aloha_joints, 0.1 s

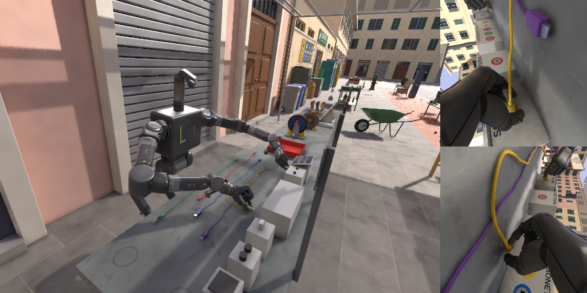R joints 69 50 -82 102 57 -24 -45, 573 -133 18, 77 0 -64, 0 100 -1, 6, tips 15 32 124, 20 63 125, 7 44 68, -10 41 60, -21 39 54. L joints 57 62 -59 80 123 -35 -125, 620 343 43, 83 -1 -56, 2 100 0, 13, tips 15 -27 124, 15 -68 126, 7 -43 74, -10 -40 66, -21 -39 59. Torso joints 270. Base. Camera 855 -922 653, -47 80 -38, 85 53 5
[0.998, 1.076, -1.033, 1.388, 2.152, -0.615, -2.189, 0.14, 0.015, -0.027, 0.124, 0.015, -0.068, 0.126, 0.007, -0.043, 0.074, -0.010, -0.040, 0.066, -0.021, -0.039, 0.059, 1.213, 0.879, -1.439, 1.786, 0.993, -0.426, -0.791, 0.07, 0.015, 0.032, 0.124, 0.020, 0.063, 0.125, 0.007, 0.044, 0.068, -0.010, 0.041, 0.060, -0.021, 0.039, 0.054, 0.270, 0.000, 0.000, 0.000]

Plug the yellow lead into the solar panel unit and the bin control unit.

[0.998, 1.077, -1.033, 1.389, 2.152, -0.615, -2.189, 0.14, 0.016, -0.027, 0.124, 0.015, -0.068, 0.126, 0.007, -0.043, 0.074, -0.010, -0.041, 0.066, -0.021, -0.039, 0.060, 1.213, 0.879, -1.438, 1.787, 0.992, -0.426, -0.790, 0.23, 0.015, 0.023, 0.124, 0.015, 0.075, 0.124, 0.007, 0.044, 0.072, -0.010, 0.040, 0.065, -0.021, 0.039, 0.056, 0.270, 0.000, 0.000, 0.000]
